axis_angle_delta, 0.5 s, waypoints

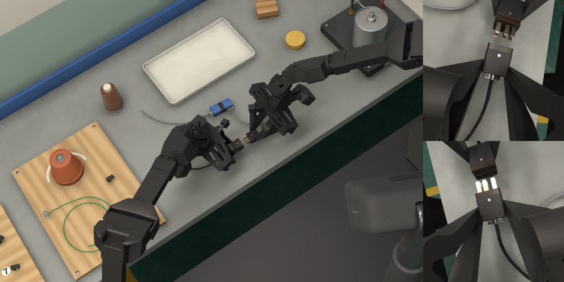R 349 -97 42, 4 51 -86, 100 -6 2, 24. L 354 -24 39, -3 -52 -85, -100 5 0, 24. Camera -403 363 1540, 46 -21 -86, -55 -83 -10

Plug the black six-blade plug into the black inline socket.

right position: 0.0 0.0 0.0; rotation: -0.25 -0.29 0.92 0.1; gripper: 1.9
left position: -0.1 0.2 -1.4; rotation: 1.00 0.04 0.00 4.6; gripper: 1.4
